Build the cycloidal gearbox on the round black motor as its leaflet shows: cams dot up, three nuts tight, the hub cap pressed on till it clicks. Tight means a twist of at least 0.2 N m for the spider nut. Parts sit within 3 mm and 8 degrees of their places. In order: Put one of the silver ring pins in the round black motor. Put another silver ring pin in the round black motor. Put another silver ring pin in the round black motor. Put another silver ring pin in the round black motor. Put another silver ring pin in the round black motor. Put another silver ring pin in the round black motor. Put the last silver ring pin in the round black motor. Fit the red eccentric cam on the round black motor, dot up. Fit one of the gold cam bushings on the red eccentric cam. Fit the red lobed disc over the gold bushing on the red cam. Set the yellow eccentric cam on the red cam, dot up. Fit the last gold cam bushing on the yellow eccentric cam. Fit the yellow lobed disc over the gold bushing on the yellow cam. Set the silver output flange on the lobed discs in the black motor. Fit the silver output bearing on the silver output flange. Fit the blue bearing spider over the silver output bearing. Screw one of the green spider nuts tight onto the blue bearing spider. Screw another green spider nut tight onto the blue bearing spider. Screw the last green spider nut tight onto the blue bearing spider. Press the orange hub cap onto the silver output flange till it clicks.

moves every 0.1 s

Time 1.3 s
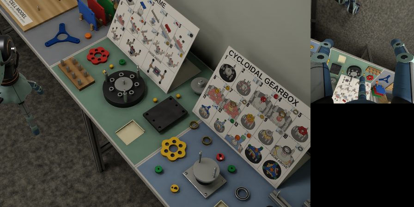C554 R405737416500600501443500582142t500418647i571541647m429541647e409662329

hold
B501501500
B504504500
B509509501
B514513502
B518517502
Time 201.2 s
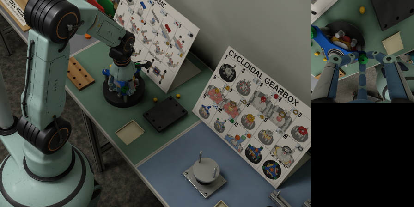C554 R473792479500600500463500407025t500481646i518510646m482511647e439664432

Rt500492500i506504500m494503500
Ri503503500
Rm497501500
R500500500500496500500t500499500
R500500500500477500500
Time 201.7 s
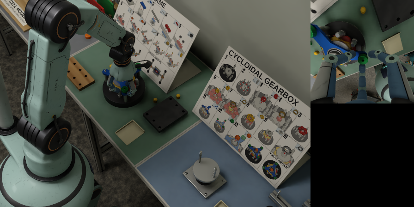C554 R473792479500600500470500405036t500474647i522513646m477513647e439664432

R500500500500457500500
R500500500500447500500
R500500500500445500500
R500500500500445500500
R500500500500445500500
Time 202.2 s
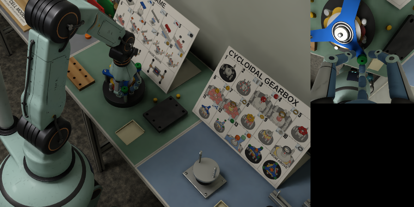C554 R473792479500600500555500417036t500474647i522513646m477513647e439664432

R500500500500445501500
R500500500500444501500
R500500500500444500500
R500500500500445500500
R500500500500445501500
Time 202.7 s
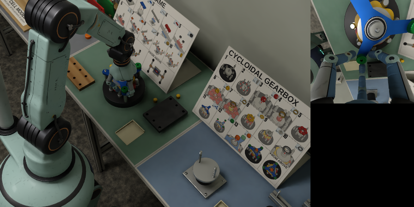C554 R473792479500600500599500515036t500474647i522513646m477513647e439664432

R500500500500445501500
R500500500501445500500
R500500500501445500500
R500500500500445500500
R500500500500444500500
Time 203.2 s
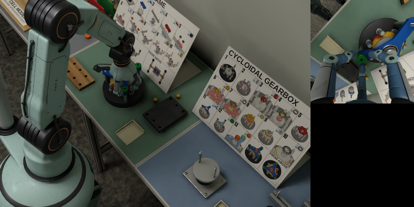C554 R473792479500600500537500593036t500474647i522513646m477513647e439664432

R500500500500445500500
R500500500500445500500
R500500500500446500500
R500500500500445500500
R500500500500444500500
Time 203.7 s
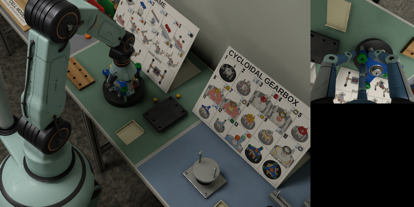C554 R473792479500600500439500580036t500474647i522513646m477513647e439664432

R500500500500444500500
R500500500500445500500
R500500500500445500500
R500500500500445500500
R500500500500445500500
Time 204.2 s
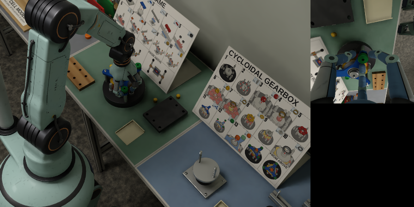C554 R473792479500600500400500499036t500474647i522513646m477513647e439664432

R500500500500445500500
R500500500500449500500
R500500500500468500500
R500500500500489500500
hold
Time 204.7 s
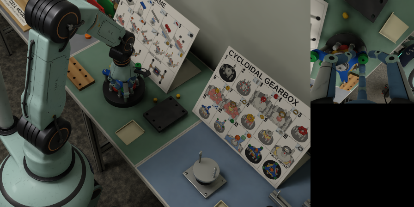C554 R473792479500600500425500434036t500474647i522513646m477513647e439664432

hold
Rt500505500i497498501m505497500
hold
Rt500505500i496497500m505497500
Rt500505500i495497500m505497500
Rt500505500i495497500m505497500
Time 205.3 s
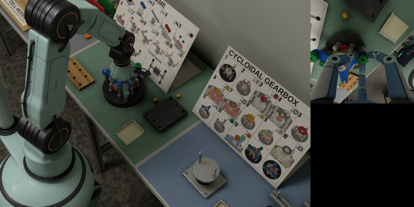C554 R473792479500600500424500435025t500480647i518511647m482510647e439664432

Rt500505500i499500500m501500500
Rt500505500i500500499
Rt500503499i493496497m507496497
Rt500507496i486492493m514492493
Rt500511493i481488490m519489489
R500500500500504500500t500512493i481489490m519490489
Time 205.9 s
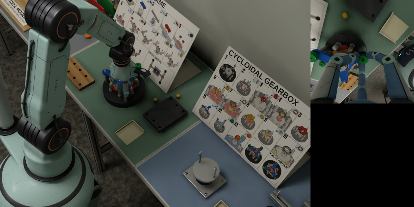C554 R473792479500600500424500435019t500484646i517510647m484508647e439664432

R500498499500523500500m519491490
R500497498500544500500
R500497498500553500500
R499498499500555500500i482491490
R499498499500556500500
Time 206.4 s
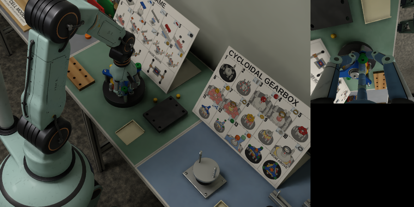C554 R473792479500600500401500514019t500484646i517508647m485508647e439664432

R499498499500556500500
R499498499499555500500
R499498499499555500500
R499498500500556500500
R499498500500556500500i481492491m517492491
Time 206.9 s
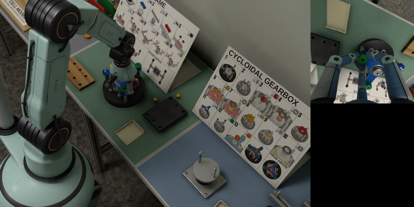C554 R473792479500600500461500592019t500484646i517508647m485508647e439664432

R499498500500556500500
R499498501499556500500
R499498501499555500500
R500498501500555499500
R500498501500555499500
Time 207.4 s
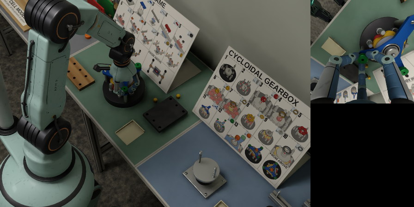C554 R473792479500600500550500586019t500483646i517508647m485508647e439664432

R500498501500555500500
R500498501500556500500
R500498501500556499500i481493490
R501498501500554499500
R501498501500555500500
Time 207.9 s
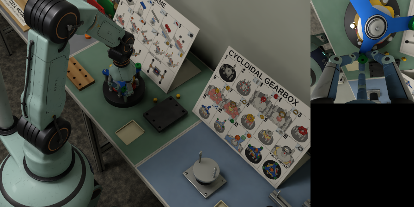C554 R472792479500600500600500500019t500483646i517508647m485508647e439664432

R501498501500555500500
R501498501500555499500
R501498501500555499500
R501498500500555500500
R502498500500556500500
